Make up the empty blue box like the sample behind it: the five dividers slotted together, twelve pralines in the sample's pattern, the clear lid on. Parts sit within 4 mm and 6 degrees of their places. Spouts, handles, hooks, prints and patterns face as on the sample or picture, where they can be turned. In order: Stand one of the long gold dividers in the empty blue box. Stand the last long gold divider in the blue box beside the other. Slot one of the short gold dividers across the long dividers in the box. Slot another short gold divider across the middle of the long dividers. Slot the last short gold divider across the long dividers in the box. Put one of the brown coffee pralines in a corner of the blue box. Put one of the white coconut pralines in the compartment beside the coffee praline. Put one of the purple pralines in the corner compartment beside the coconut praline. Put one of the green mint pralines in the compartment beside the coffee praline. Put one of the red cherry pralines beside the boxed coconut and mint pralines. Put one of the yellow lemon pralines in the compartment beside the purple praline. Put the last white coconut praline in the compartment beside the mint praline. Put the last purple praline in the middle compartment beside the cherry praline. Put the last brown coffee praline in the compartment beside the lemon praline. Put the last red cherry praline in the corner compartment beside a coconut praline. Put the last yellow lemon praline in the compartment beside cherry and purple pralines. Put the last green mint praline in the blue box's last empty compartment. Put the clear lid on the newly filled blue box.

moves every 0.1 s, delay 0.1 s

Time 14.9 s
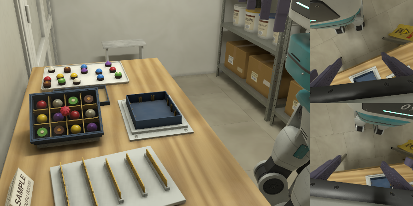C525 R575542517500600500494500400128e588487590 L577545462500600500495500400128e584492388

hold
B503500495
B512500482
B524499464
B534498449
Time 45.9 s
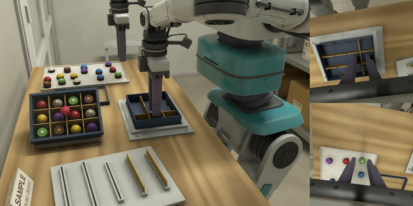C525 R471597547500600500523500403037e501530616 L502604457500600500526500403028e530515391

L497485483500484500500
L497491479500482500500
L496494477500482499500e515494487
L496496476500482500500
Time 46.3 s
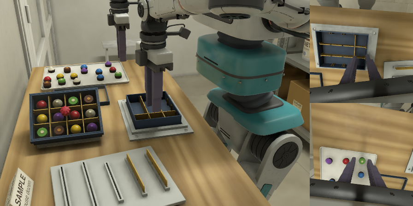C525 R471597547500600500523500403037e501530616 L500599448500600500550500413028e536512385

L496497476500482500500
L496498476500483500500
L496499476499483500500
L496500476499482500500
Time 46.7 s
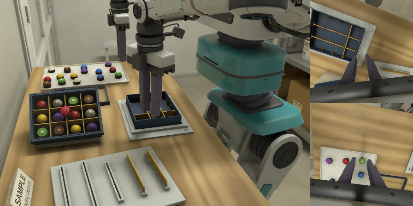C525 R471597547500600500523500403037e501530616 L498598438500600500571500429028e542512380

L495500477500482500500
L496500477500482500500
L496500476500482500500
L496500476500483500500
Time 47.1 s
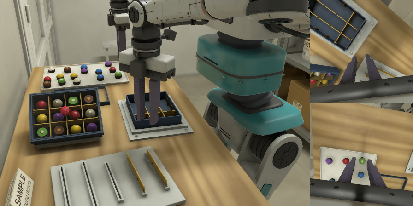C525 R471597547500600500523500403037e501530616 L496598427500600500588500452028e548513375

L496500476499483500500e511498494
L496500476499482500500e510497495
L496500476500482500500
L496500476500483500500
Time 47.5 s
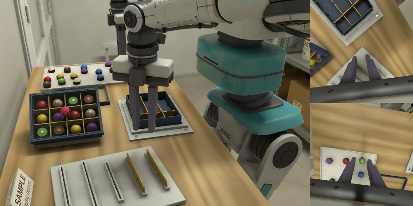C525 R471597547500600500523500403037e501530616 L495598417500600500597500477028e553513373

L496500476500483500500
L495501477499482500500
L495501477499482500500
L496502476500483500500
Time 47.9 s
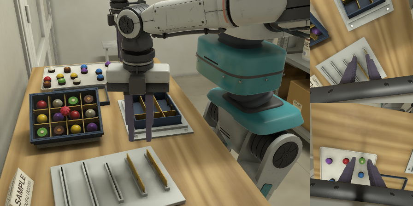C525 R471597547500600500523500403037e501530616 L493599406500600500600500504028e556515371

L496503476500483500500
L496504477500482500500
L496506480499484500500
L497511484499486500500
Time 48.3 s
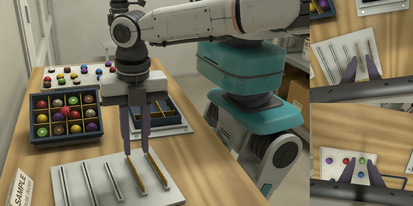C525 R471597547500600500523500403037e501530616 L491600397501600500596499529028e559516369

L498511490500490501500e500501500
Le501499500
L500500499
hold
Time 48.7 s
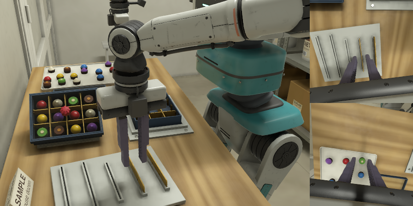C525 R471597547500600500523500403037e501530616 L491603394500600500593500538028e559517369

hold
L500508500
L500515500500502500500
L500517500
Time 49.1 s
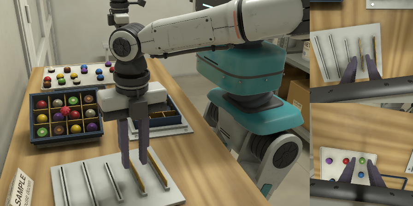C525 R471597547500600500523500403037e501530616 L491607394500600500593500537028e558518369

L500514500500502500500
L500508500
hold
L500500500
